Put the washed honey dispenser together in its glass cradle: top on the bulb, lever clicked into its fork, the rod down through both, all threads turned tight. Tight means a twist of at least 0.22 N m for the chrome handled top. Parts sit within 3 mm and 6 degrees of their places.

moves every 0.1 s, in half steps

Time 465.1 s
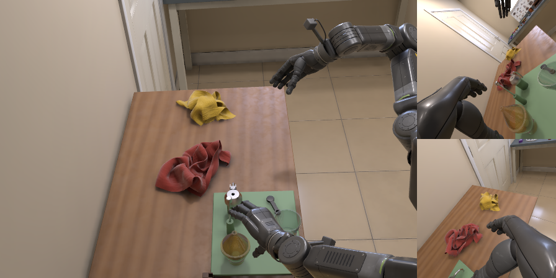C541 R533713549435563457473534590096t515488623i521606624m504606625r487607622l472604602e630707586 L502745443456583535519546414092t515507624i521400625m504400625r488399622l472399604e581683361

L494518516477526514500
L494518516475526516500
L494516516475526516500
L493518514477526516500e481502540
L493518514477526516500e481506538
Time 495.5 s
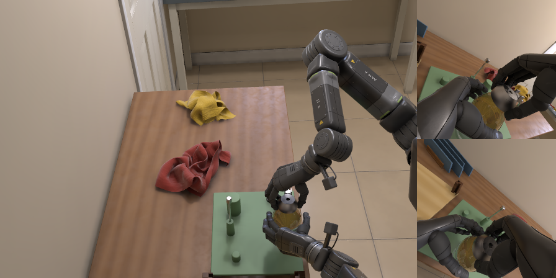C541 R529753471500600501400500496044t516516624i521576625m504574625r488568622l473585610e563687549 L529763469505526597600500495082t515502625i522405625m504404626r487403622l473405607e568715357

R500496502500402500500
R502496500498406500500
R500496500498414500500
R500500500500430500500e509536529
R500506498500460498500
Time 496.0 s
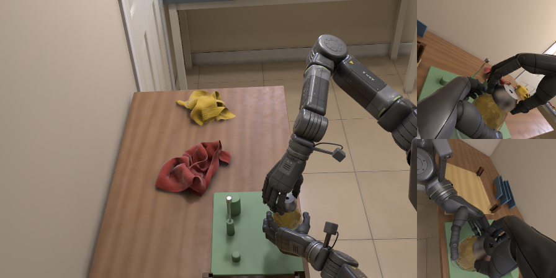C541 R528753472499600500433500426044t516516624i521576625m504574625r488568622l473585610e568700565 L529763469505526597600500495082t515502625i522405625m504404626r487403622l473405607e568715357

R501508498 Lt500498500i499504500m500503500r500504500l500504502
R504504499500498500500 Lt500497500i499505500m500505500r500505500l500505502
R504500499 L504500499t500497500r500505500
Lt500497500i500505500m500500499r500505500l500504501
Lt500497500i500505500m500499500r500505500l500505501
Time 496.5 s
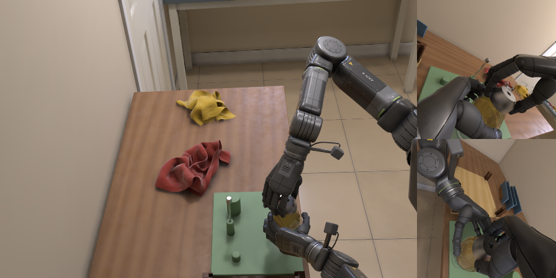C541 R528755471500600500438500421044t516516624i521576625m504574625r488568622l473585610e568701565 L529764469505526597600500495075t515498625i521410625m504407625r487409622l473411609e568715357

Lt500497500r500505500l500504500
Lt500497500i500505500r500499500l500504500
Lt500497500i500499500r500499500l500504500
Lt500497500i500499500l500504500
R502498500500508500500 Lt500499500i500502500l500496500
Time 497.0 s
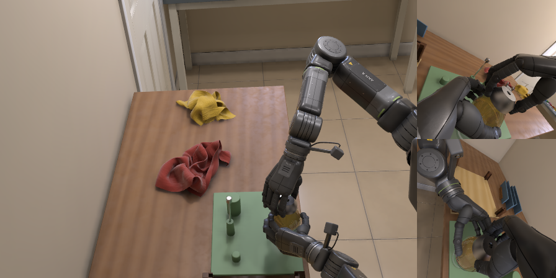C541 R528755471500600500438500421044t516516624i521576625m504574625r488568622l473585610e568701565 L529764469505526597600500495071t515494625i521412625m504406626r487410622l473418609e568715357

R502498500500534500500 Lt500485500i500511500m500505500r500502500
R502498500500562500500 Lt501472497i500518499m500509499r500504500
R503498497500580500500e485450456 Lt502465494i499521498m500511499r501505500
R503498497500592500500 L501498498r501505500
R503498497500596500500 Lt502465493i499522497m500513499r501506500l500503500
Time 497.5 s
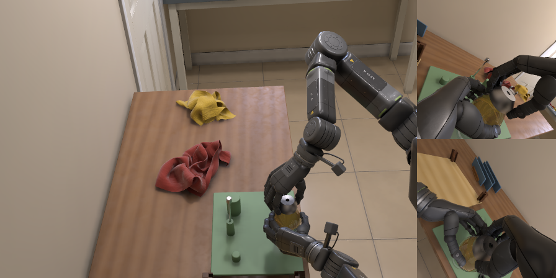C541 R529755472500600500406500466044t515516624i521576625m504575625r488568622l473585610e565692557 L529764469505526597600500495065t516491625i521414626m504407625r487411622l473413609e568715357

R503498497500596500500e469444407
R501498496500594500500 Lr500505500
R503498495502594500500
R503498495500596500500e475470401
R503498497500596500500
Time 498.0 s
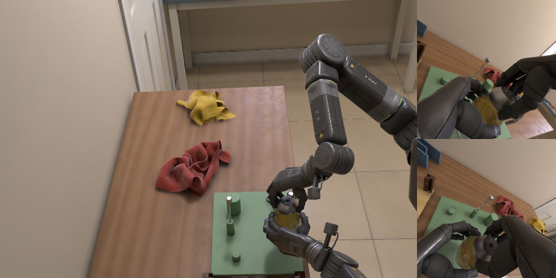C541 R528755471500600500409500542044t514517624i521576625m504575625r488568622l473585610e558681533 L529764469505525597600500495065t516492625i521415625m504408625r487412622l473416609e568715357

R503498497500594500500
R501498498500592498500e482498428
R501498498500584498500e490494436
R503496497500568500500e503484446
R503496497500538500500t509534491i498479495m501484495
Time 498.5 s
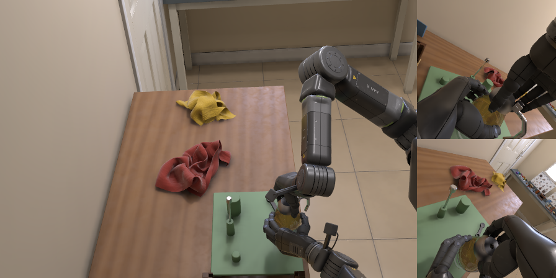C541 R528755471499600500472499596044t508517624i522576625m504576625r488568622l473585610e556678515 L529764469505525597600500495065t516492625i521415625m504408626r487412622l473416609e568715357

Rt512533491m501483495
R502496501500500500500 L502498501500500500500
Rt514534491
hold
hold
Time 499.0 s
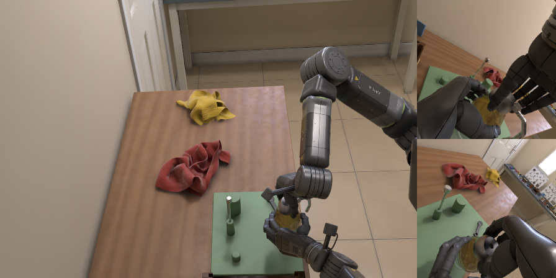C541 R528755471499600501476499597044t509517624i521576625m505576625r488569622l473585610e556678514 L529764469506525597600500493065t516492625i521415625m504408626r487412622l473416609e568716356

Rt514535490m500484495
R502498500t513530493i498482497m500486496
Rt505513499i499492499m500494499
R500496500t499500500i500501500m500501500
Rt499499500r500501500l500501500
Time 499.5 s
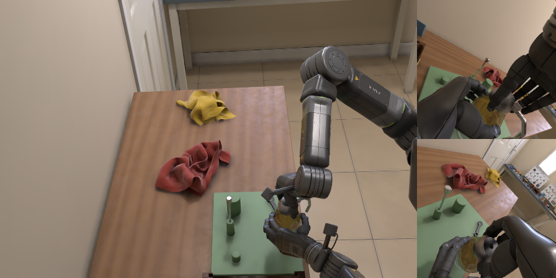C541 R528755471499600501476499597047t509515624i521577626m505577625r488569622l473585610e556678514 L529764468506525597600500494065t516492625i521415625m504408626r487412622l473416609e568716356

R502496500t500499500i500502500m500502500r500503500l500503500 Lt501465493r501505500
R502484500t501498500i500502500m500502500r500504500l501500500
R502466500t501496500i500504500m500504500r500506500l500504499
R502456501t503491500i500509500m499510500r500515500l499509497
R504456501t504488500i500513500m499514500r500519500l499514495e521476501
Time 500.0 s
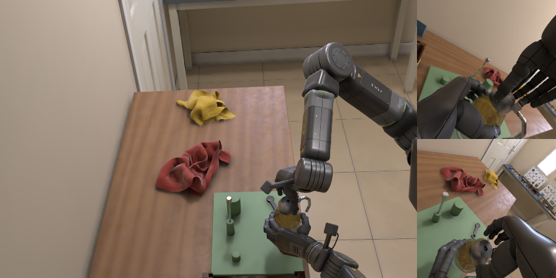C541 R528748471499600501477499597062t511508624i521585626m505586626r488581622l472593608e558676515 L529764469506525597600500494065t516492625i521415625m504408626r487412622l473416609e568715356

R502464501t504488500i500513500m499513500r500518500l499511495e525472494
R502474500t503493500i500507499m500506499l500506497e520478491
R502486500t502497500l500502499e511488495
Rr500501499l500499500
Rl500498501 Lm501511499
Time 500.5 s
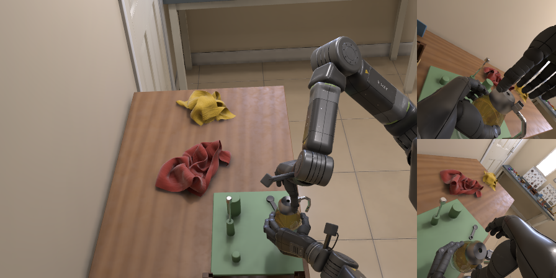C541 R528744471499600501477499597080t514499624i521595625m505594625r488594622l473598605e562671514 L529764469506525597600500494065t516492625i521415625m504408626r487412622l473416609e568715357

Rl500498501
Rl500499500
Rl500499501
hold
R501498504
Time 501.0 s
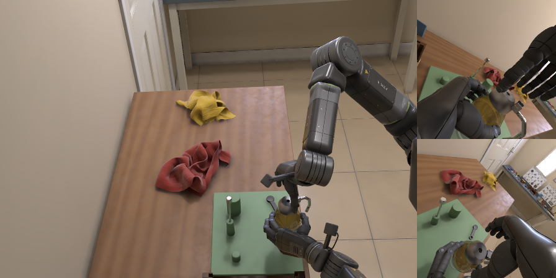C541 R528744471499600501477499597080t515499624i521595625m505594625r488595621l473595607e562671514 L529764469506525597600500494065t516492625i521415625m504408626r488412622l473416609e568715357

hold
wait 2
Rm499500501
Rt500498500i498502500m499490499r500496500
Rt500494500i496506500m500469488r500477495l501486504
Rt500491499i495509499m502453464r501453476l505458497
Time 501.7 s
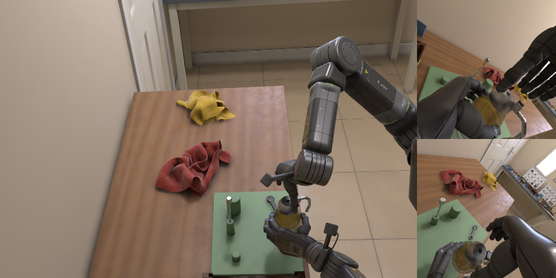C541 R528744471499600501477499597075t514495624i518599625m504572618r487579619l473587609e562671514 L529764469506525597600500494065t516492625i521415625m504408626r488412622l473416609e568715357

Rt501491499i496508499m502463458r502452452l507444473
Rm502482468r502471456l504461454
Rr501493471l502487458
Rm500498493l500500479
Rm500500495r501500495l501500496
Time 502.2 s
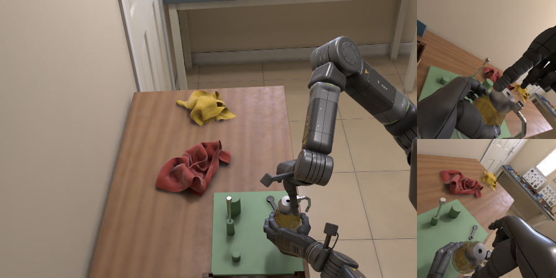C541 R528744471499600501477499597071t515488623i515606624m506543577r490540568l478539562e562671514 L529764469506525597600500494065t516492625i521415625m504408626r488412622l473416609e568715357

R501498504500496500500t500504501i500496501l500500497
R499498513500488500500t500510501i500491501r500500499l500501498
R498498525500478500500t500511501i500489501m500500499
R497498536500468500500t500511500i500487497
R494498541500464500500t500511495i500486489
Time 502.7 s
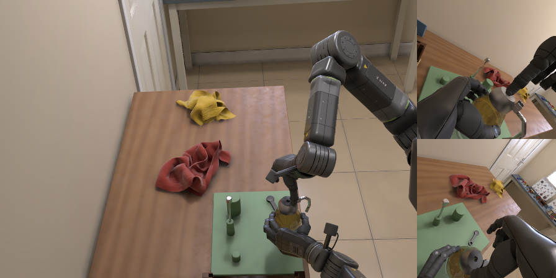C541 R527744477500600501459499591050t516501624i515589624m506544574r490540566l478539560e563671521 L529764469506525597600500494065t516492625i521415625m504408626r488412622l473416609e568715357

R492498543500462500500t499512488i500486483
R492498543500462500500t500512483i501489486
R492498543500460500500t501509487i501492493
R494498543500460502500t501506493i501497499
R494500543500462502500i500497500e514536581
